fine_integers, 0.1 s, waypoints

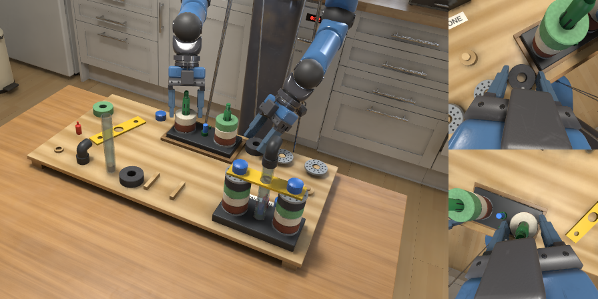R 420 -62 107, 37 21 -91, 50 -87 0, 65. L 385 134 63, 44 -37 -82, -64 -76 0, 59. Base. Camera 1306 383 741, -75 -27 -60, -40 91 8
42019,-6224,10690,-28685,-7628,-6353,6479,38524,13422,6295,26439,-9674,8385,5912,0,0,0

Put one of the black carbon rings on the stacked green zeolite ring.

42022,-6222,10764,-28635,-7723,-6355,6479,38596,13487,6262,26452,-9601,8386,4973,3,-22,-4
